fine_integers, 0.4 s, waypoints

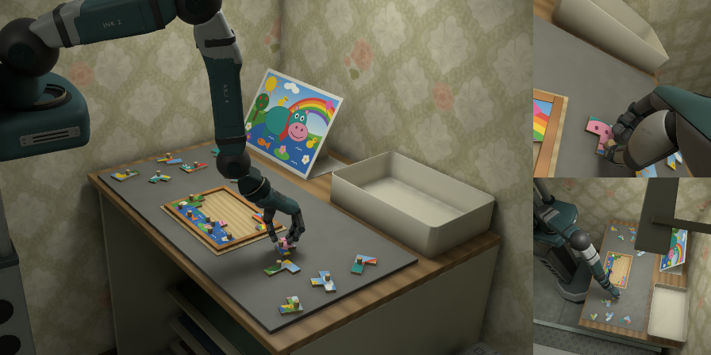R 529 -204 49, 0 0 -100, 90 -43 0, 18, tips 15 31 125, 21 63 125, 4 65 126. Camera -152 -1271 850, 46 77 -45, 86 -50 2
52912,-20367,4872,-26584,-16712,-101,1798,1529,3092,12473,2143,6315,12539,409,6465,12577

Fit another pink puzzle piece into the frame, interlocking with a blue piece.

52912,-20367,3672,-26573,-16733,-127,407,1535,3850,12476,2144,5570,12547,409,5594,12558
